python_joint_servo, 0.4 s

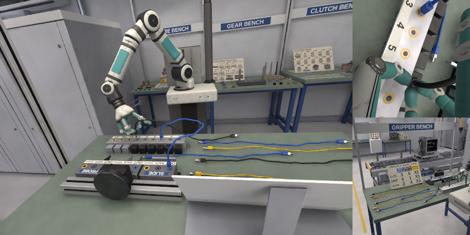R joints 46 28 113 38 55 -41, 465 -233 94, 26 45 -85, 86 -51 -1, 11, tips 0 -13 133, 100 -32 140, 9 12 133, -8 10 131, -100 -33 140. Torso joints 659. Base. Camera 1152 87 473, -90 -14 -41, -10 99 -11
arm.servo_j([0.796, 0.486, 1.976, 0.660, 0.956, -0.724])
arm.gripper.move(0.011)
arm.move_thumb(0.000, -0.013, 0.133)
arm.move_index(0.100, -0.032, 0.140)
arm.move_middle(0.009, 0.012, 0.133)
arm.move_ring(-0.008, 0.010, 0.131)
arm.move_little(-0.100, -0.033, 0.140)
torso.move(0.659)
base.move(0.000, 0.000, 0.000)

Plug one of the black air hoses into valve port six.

arm.servo_j([0.793, 0.507, 1.976, 0.675, 0.934, -0.741])
arm.gripper.move(0.000)
arm.move_thumb(0.000, -0.006, 0.126)
arm.move_index(0.100, -0.033, 0.140)
arm.move_middle(0.004, 0.005, 0.127)
arm.move_ring(-0.004, 0.006, 0.127)
